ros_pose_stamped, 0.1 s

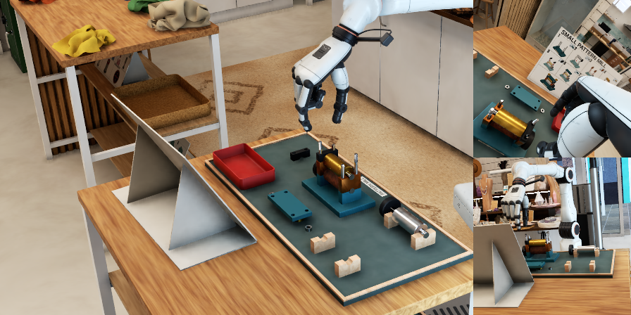R 587 49 189, 0 0 -100, 96 30 0, 36, tips 21 27 177, 21 106 178, 9 62 105, -14 57 93, -30 56 84. Camera 969 1722 994, -9 -88 -46, -99 14 -8
pose: {position: {x: 0.5874, y: 0.0491, z: 0.1892}, orientation: {x: 0.593, y: 0.805, z: -0.001, w: 0.001}}
gripper: {position: 0.0358}
thumb: {thumb_x: 0.0210, thumb_y: 0.0268, thumb_z: 0.1766}
index: {index_x: 0.0210, index_y: 0.1058, index_z: 0.1779}
middle: {middle_x: 0.0092, middle_y: 0.0618, middle_z: 0.1050}
ring: {ring_x: -0.0138, ring_y: 0.0573, ring_z: 0.0935}
little: {little_x: -0.0302, little_y: 0.0559, little_z: 0.0839}

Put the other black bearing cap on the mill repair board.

pose: {position: {x: 0.5847, y: 0.0676, z: 0.1792}, orientation: {x: 0.592, y: 0.806, z: 0.002, w: -0.002}}
gripper: {position: 0.0357}
thumb: {thumb_x: 0.0203, thumb_y: 0.0261, thumb_z: 0.1766}
index: {index_x: 0.0210, index_y: 0.1057, index_z: 0.1778}
middle: {middle_x: 0.0092, middle_y: 0.0617, middle_z: 0.1047}
ring: {ring_x: -0.0138, ring_y: 0.0575, ring_z: 0.0932}
little: {little_x: -0.0301, little_y: 0.0555, little_z: 0.0841}
